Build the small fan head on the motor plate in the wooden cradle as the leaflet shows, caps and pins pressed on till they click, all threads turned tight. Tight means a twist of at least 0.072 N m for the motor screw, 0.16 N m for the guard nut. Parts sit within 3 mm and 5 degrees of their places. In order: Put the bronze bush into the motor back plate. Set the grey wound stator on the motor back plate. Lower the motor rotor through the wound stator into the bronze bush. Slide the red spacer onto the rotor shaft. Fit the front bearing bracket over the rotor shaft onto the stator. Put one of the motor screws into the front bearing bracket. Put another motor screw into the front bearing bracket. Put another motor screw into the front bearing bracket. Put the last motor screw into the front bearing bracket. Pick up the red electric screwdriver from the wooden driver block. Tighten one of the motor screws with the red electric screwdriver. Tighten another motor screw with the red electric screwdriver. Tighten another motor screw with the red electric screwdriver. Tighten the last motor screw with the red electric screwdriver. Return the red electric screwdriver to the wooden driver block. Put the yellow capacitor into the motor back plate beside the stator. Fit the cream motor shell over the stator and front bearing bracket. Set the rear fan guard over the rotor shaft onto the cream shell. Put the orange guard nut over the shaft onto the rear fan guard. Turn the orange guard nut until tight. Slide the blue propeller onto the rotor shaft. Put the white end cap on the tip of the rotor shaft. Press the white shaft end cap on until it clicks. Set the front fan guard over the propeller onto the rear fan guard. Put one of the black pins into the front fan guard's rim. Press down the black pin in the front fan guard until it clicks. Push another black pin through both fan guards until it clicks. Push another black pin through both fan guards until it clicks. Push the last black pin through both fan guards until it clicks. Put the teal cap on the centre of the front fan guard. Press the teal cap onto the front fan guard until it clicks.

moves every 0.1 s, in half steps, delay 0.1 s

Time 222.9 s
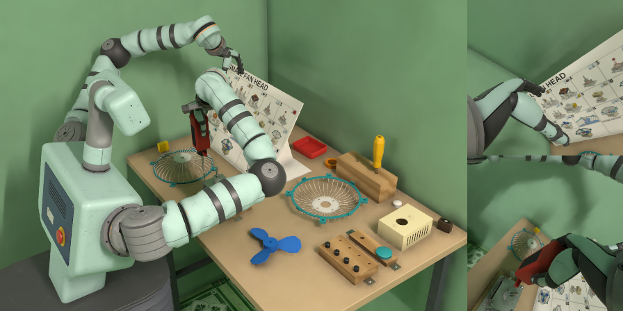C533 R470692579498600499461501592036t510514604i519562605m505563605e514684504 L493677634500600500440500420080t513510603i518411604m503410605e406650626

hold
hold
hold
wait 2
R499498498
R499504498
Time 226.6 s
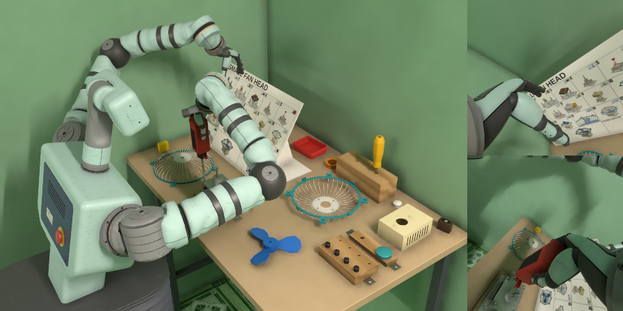C533 R469695579498600499460500592036t507514604i520561605m506564604e514686504 L493676634500600500440500420080t513510603i518411604m503410605e406650626

R502508499
Rt513531491m498481494
R504508499501504498500
Rt518531491m497479493
R502510499
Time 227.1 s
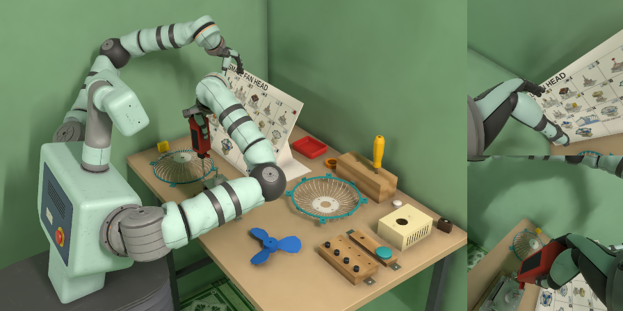C533 R469695579498600499459500591035t503515603i521560605m507565605e514687504 L493676634500600500440500420080t513510603i518411604m503410605e406650626

Rt520531490i497486496
hold
Rt521532490
hold
Rt522532489i497486496
hold
R502506501
R502502501
R502500499
R502498499
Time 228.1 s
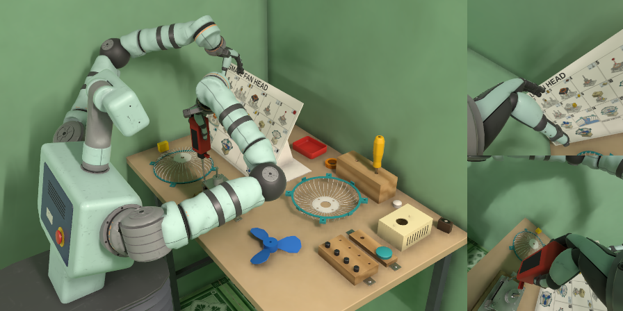C533 R470695579498600499459500591036t506514604i521560605m506565605e514686504 L493677634500600500440500420080t513510603i518411604m503410605e406650626

R501498498500500500500
R501496498500488500500
R501496498500480500500
R499496498500476500500
R499498496501474498500t517534489i497485496m499481493
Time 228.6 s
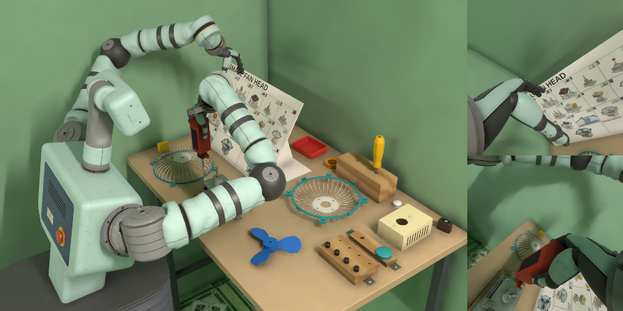C533 R470694579498600499447500585036t511513604i520561605m505563605e513688506 L493677635500600500440500420080t513510603i518411604m503410605e406650626

R497498495501472498500
R497496497500478500500
Rt511533489m500484494
hold
hold
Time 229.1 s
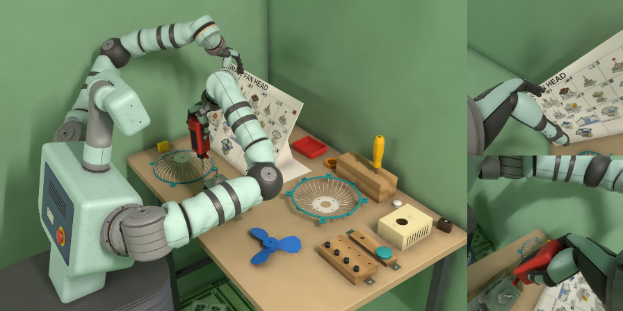C533 R470694579499600499431501572036t519513605i519562605m504561605e512689508 L493677635500600500440500420080t513510603i518411604m503410605e406649626

R499496496500498500500t507533489
R499498498500488500500
R499498498500486500500t505533490
R499498498500490500500
R499498498502494501500t501532490m501486494
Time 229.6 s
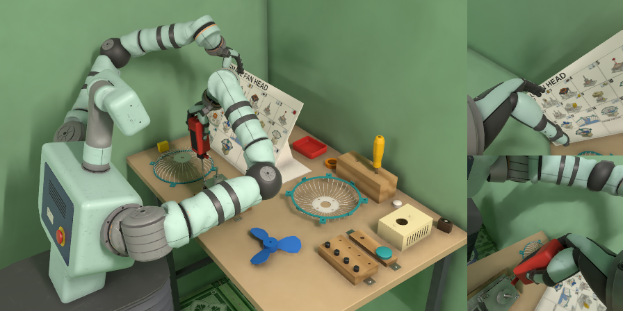C533 R470694579499600498425501566035t521513605i518562605m503560604e511689509 L493677635500600500440500420080t513510603i518411604m503410605e406649626

hold
Rt499532490
Rt498532490i500484496
Rt497532490
hold
Rt496532490
R499496498500496500500
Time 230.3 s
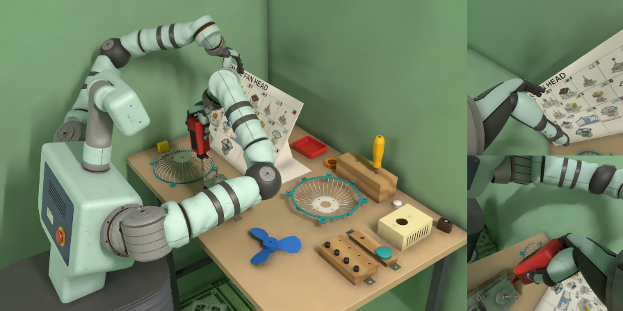C533 R470695579499600499423500564035t520513605i519562605m504560604e511690510 L493677634500600500440500420080t513510603i518411604m503410605e406650626

R499492498500490500500t495532490
R499490498500484500500
R499484498500482500500t495532490
R497476495500486500500
R500466494500496500500
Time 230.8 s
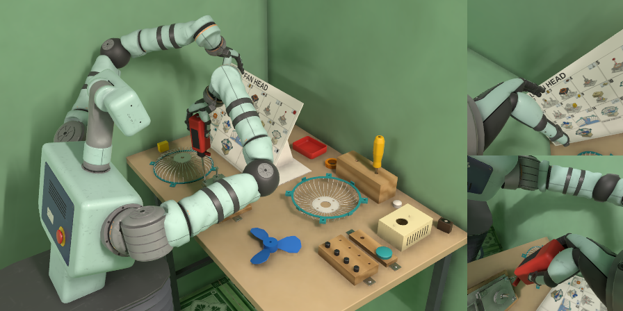C533 R470692579499600498416500554036t514514605i519562605m504562604e510687512 L493677635500600500440500420080t513510603i518411604m503410605e406649626

R506462487502512501500
R514462475502532501500
R520470466500544500500
R524482461500552500500
R522496461500552500500
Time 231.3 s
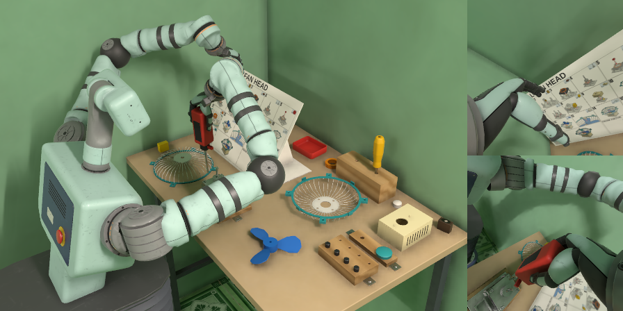C533 R474685573499600499436500577036t512514605i519562605m504562604e515681502 L493677634500600500440500420080t513510603i518411604m503410605e406649626

R521508463500548500500
R517510472500536500500e516508459
R509504484500522500500
R502500492500510500500
hold
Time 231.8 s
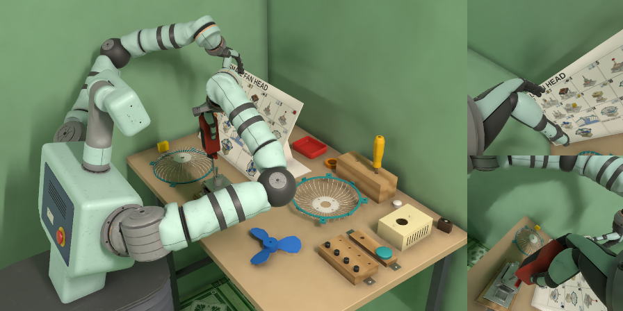C533 R478687567499600500461500592036t512514605i519562605m504562604e518681492 L493677634500600500440500420080t513510603i518411604m503410605e406650626

hold
hold
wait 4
R499508498497500503500
R499518498496500505500
R499518498497500503500
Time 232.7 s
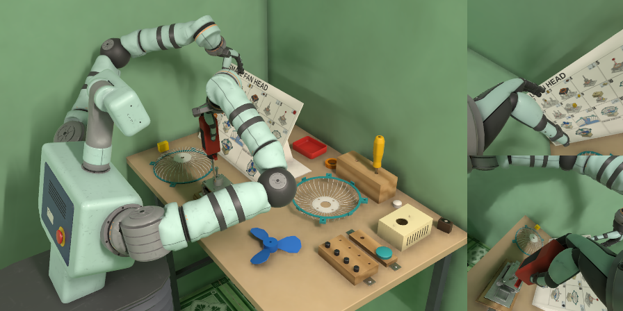C533 R478689567498600499461500592036t512514605i519562605m504562604e518682491 L493677634500600500440500420080t513510603i518411604m503410605e406650626

R499512498
R499506498
hold
hold
hold
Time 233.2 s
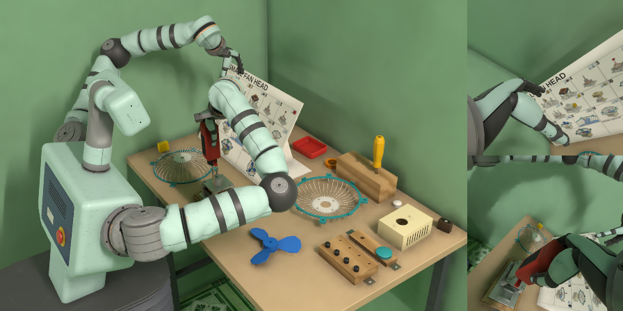C533 R478693567496600497461501592036t512514605i519562605m504562604e519685491 L493677634500600500440500420080t513510603i518411604m503410605e406650626

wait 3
R497498497
R497502497
R499506498
R499506498
R499508498t500532490i499485496
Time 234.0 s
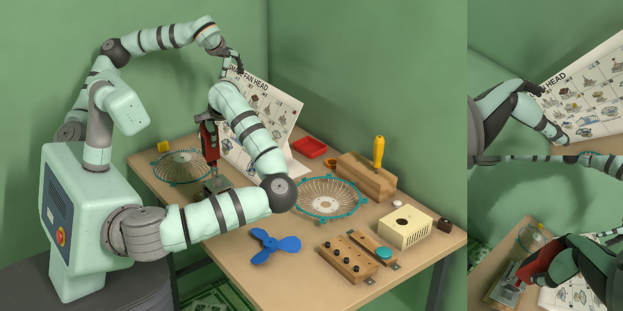C533 R478694567496600497461501592036t512514605i519562605m504562604e519685491 L493677634500600500440500420080t513510603i518411604m503410605e406650626

hold
hold
R500508500
R501508498
R501508498
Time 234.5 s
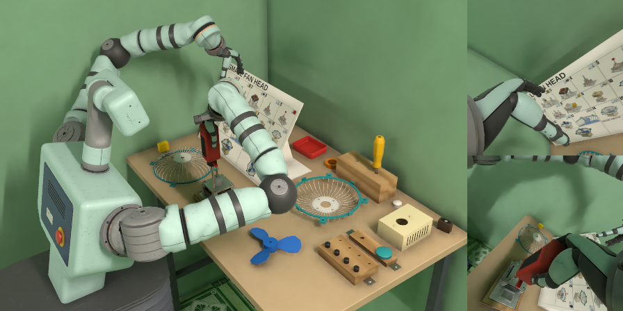C533 R477694567496600498461501592036t509514604i519561605m504563604e519686491 L493677634500600500440500420080t513510603i518411604m503410605e406650626

Rt504532491m500483494
hold
hold
hold
hold
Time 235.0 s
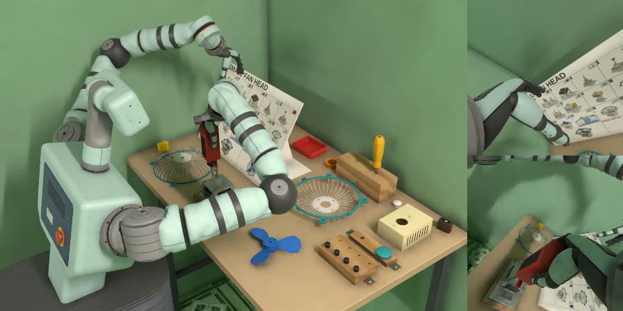C533 R478694567496600498461501592036t510513604i519561605m505563604e519686491 L493677634500600500440500420080t513510603i518411604m503410605e406650626

hold
hold
R501508498t505532491
hold
hold
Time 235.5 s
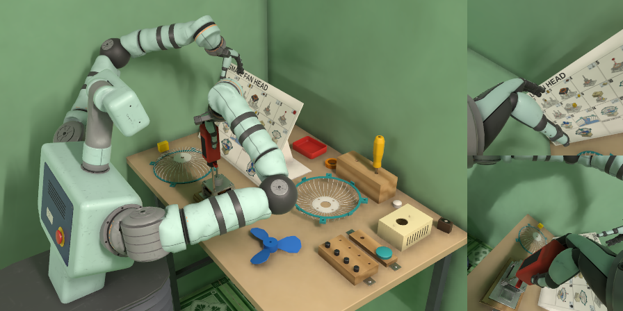C533 R478694567496600498461501592036t510513604i519561605m505563604e519686491 L493677634500600500440500420080t513510603i518411604m503410605e406650626

hold
hold
R499508498
hold
hold
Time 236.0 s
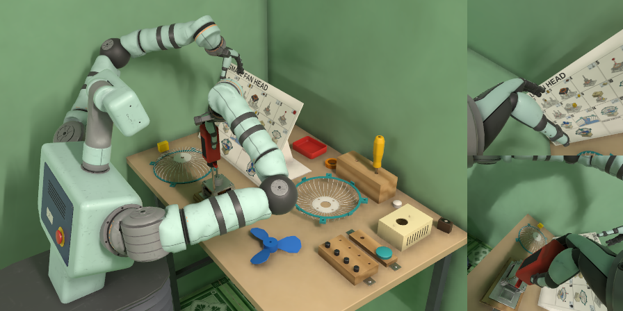C533 R478694567496600498461501592036t511513604i519561605m505562604e519686491 L493677634500600500440500420080t513510603i518411604m503410605e406650626

hold
hold
R501508498
hold
Rt505532490
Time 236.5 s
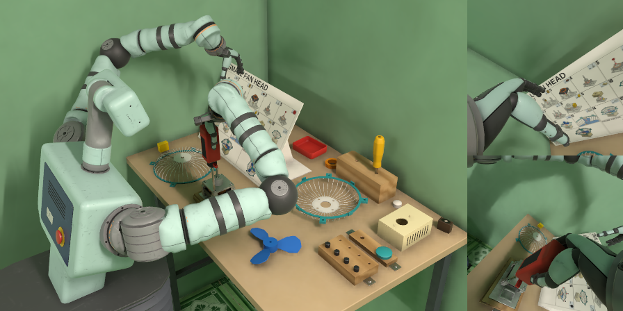C533 R478695567496600498461501592036t511513604i519561605m505562604e519686491 L493677634500600500440500420080t513510603i518411604m503410605e406650626

hold
R498508499
hold
R501508498500502500500t510532491
hold
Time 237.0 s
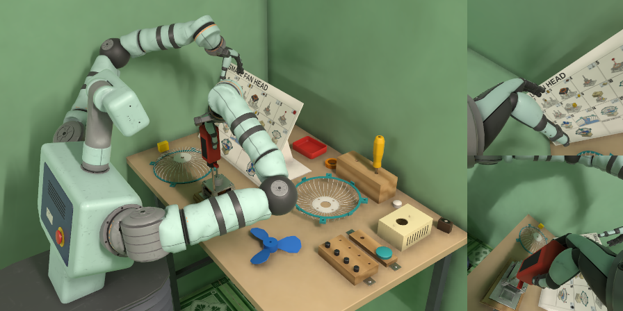C533 R477695566496600498460500592036t505514604i520560605m506564604e519687491 L493676634500600500440500420080t513510603i518411604m503410605e406650626

Rt514532491m498481494
Rt516532491m498480493
Rt517532491
Rt518532491
hold
Rt519532490
hold
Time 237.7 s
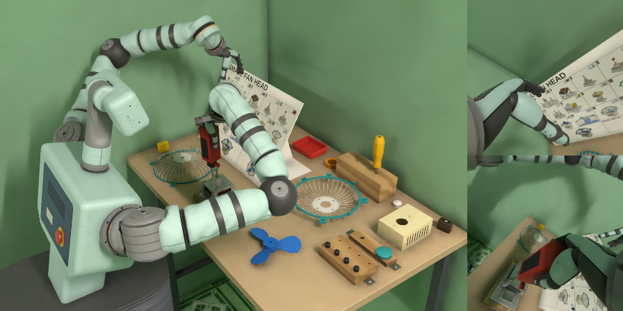C533 R477695566495600498459500591035t505514604i521560605m507565604e519687491 L493677634500600500440500420080t513510603i518411604m503410605e406650626

Rt520533490i497486497m497479493
R502506501
R502502501t521533489
R502500499
R502498499
R502498499501500498500
R501498498501490498500
R501496498498480499500
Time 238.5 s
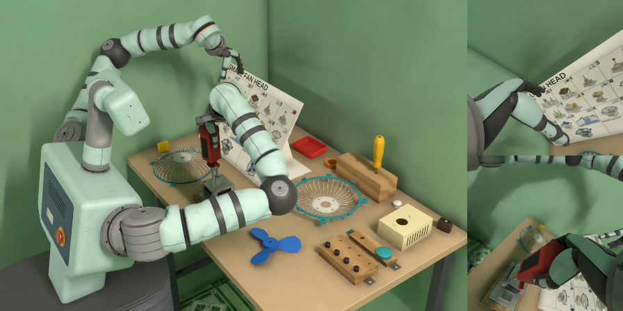C533 R478695567496600498455500590036t508514604i520561605m506564605e519687492 L493676634500600500440500420080t513510603i518411604m503410605e406650626

R501498498498476499500
R499498498500474500500
R497496497501472498500
R497496497501480498500m499483493
R497498497500494500500
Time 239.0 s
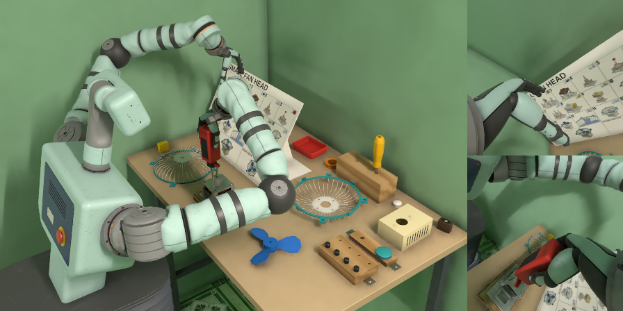C533 R478694567497600497435501576036t516513605i519561605m505562605e518689495 L493677635500600500440500420080t513510603i518411604m503410605e406650626

hold
Rt509534489i498485496m500485494
hold
hold
R501494498500494500500t507534489
R499490498500486500500
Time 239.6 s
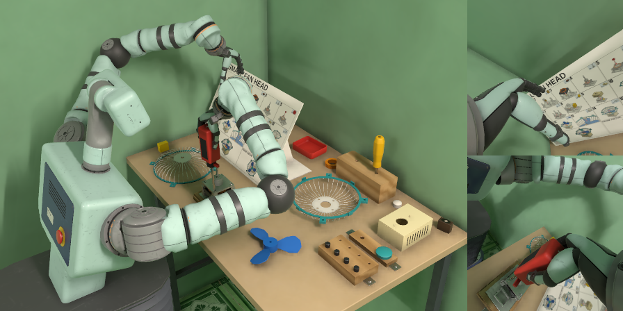C533 R478694567497600496429500571036t519513605i518562605m505561604e518689496 L493677634500600500440500420080t513510603i518411604m503410605e406650626

R499482498500486500500t505533489
R499470498500488500500
R495440496500492500500t502532490
R495416496
R495410494t501532490i500484496
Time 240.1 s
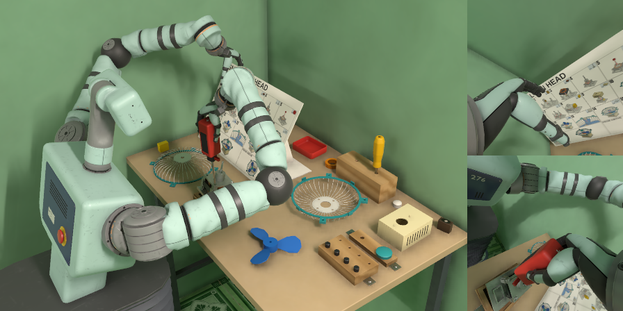C533 R478685567497600496422500563035t521514605i517562605m504561604e516682499 L494677635500600500440500420080t513510603i518411604m503410605e406649626

R496422493t499532490
R499440496t497532490
R501468498
Rt495532490
hold
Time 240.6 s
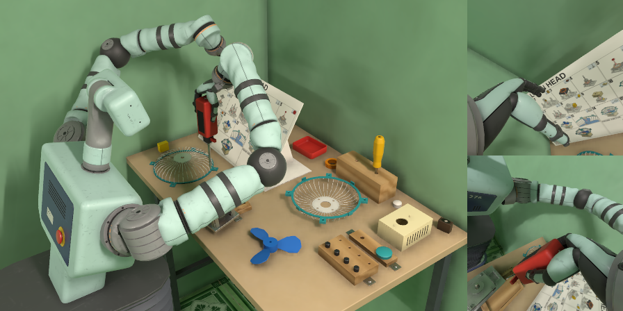C533 R477673567497600496423500564035t521514605i518562605m504560604e513673500 L493677634500600500440500420080t513510603i518411604m503410605e406649626

Rt494532490
hold
B506500500
B518499500
R504498501 B531499500
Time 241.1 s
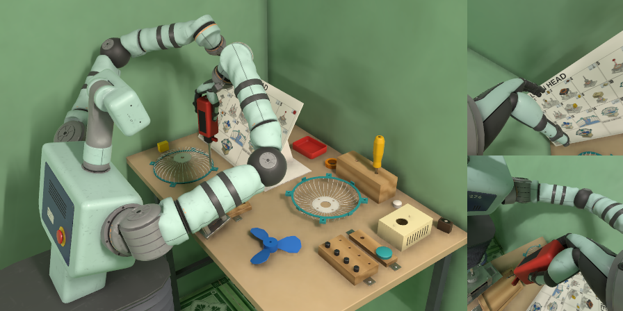C533 R478673567498600496423501564036t515514605i518562605m504562604e514673500 L494676635501600500440501420080t513510603i518411604m503410605e407650627

R512512503t498532490i500484496 B540499500
B543499500
B540499500
B531499500
R484488489 B518499500
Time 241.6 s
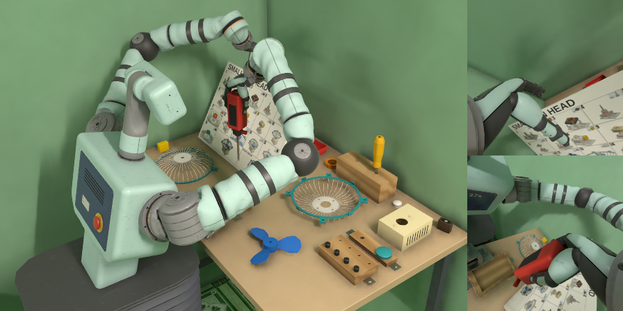C533 R500676580497600496423500564036t512514605i520562605m504563604e534674512 L516678648500600500440499420080t513510603i518411604m503410605e427649639

hold
hold
hold
hold
hold
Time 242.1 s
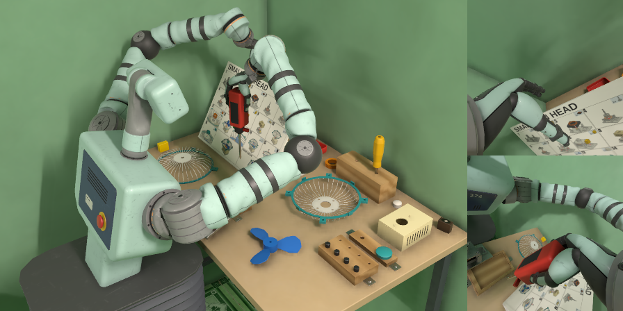C533 R499674579498600496423501564036t512514605i520562605m505563604e536674513 L514676647500600500440500420080t513510603i518411604m503410605e428649639

hold
hold
hold
hold
hold
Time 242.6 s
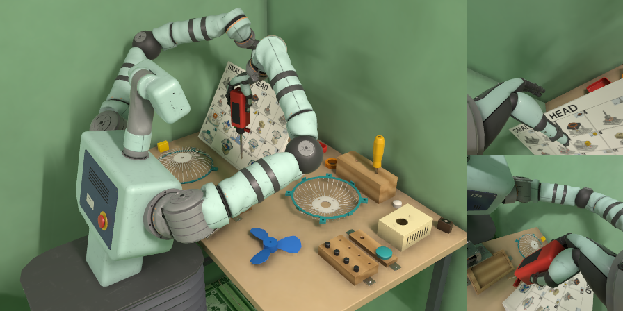C533 R499675580497600496423501564036t512514605i520562605m505563604e536674513 L515676647500600500440500420080t513510603i518411604m503410605e428649639

R518490501500512500500
R540482506500526500500
R562472510502540499500
R581466516502552499500
R593462517502560499500
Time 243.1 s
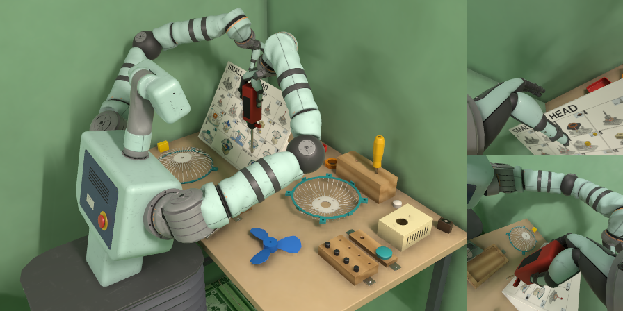C533 R513670583496600497444500583036t512514605i520562605m505563604e536670509 L515677648500600500440500420080t513510603i518411604m503410605e428650639

R595462518503562497500
R591466516503564497500
R587470515505562497500
R591480516505558497500
R595494518503556497500
